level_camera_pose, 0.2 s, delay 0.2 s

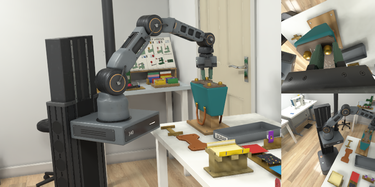R 319 302 2018, 1 100 0, 100 -1 7, 25. Base. Camera 543, -1 18 98, 100 6 0
R580576755501600500600499507025 B500500500

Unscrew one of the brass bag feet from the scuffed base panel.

R580576755501600500573499431025
